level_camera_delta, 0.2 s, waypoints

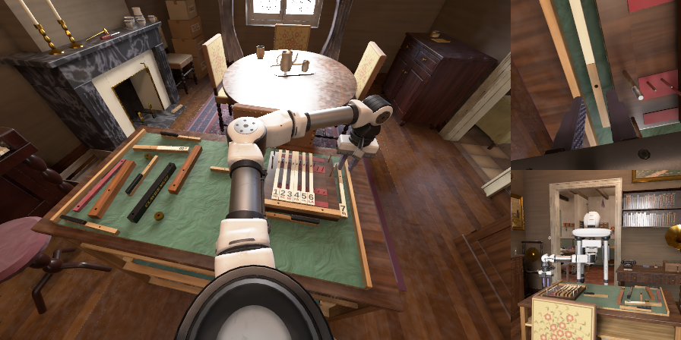R 326 487 463, 1 100 1, -98 0 20, 25. Base. Head -1 47. Camera 573, 0 74 68, 100 0 0

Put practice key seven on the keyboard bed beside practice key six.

R490500449499500500500 B500500500 E501499
